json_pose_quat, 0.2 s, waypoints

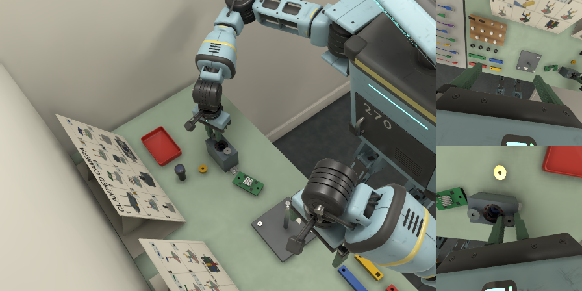R 399 -410 99, 1 0 -100, 36 -93 0, 22. L 486 116 405, 0 0 -100, 0 -100 0, 110. Base. Camera 761 294 1208, -26 -50 -83, -81 58 -9
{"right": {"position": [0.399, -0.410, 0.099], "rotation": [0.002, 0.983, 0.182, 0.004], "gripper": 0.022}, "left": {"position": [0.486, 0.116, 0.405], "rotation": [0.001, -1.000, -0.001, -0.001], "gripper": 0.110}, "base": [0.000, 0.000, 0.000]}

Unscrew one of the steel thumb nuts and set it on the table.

{"right": {"position": [0.397, -0.409, 0.122], "rotation": [0.000, 0.991, 0.137, 0.000], "gripper": 0.011}, "left": {"position": [0.485, 0.116, 0.405]}}
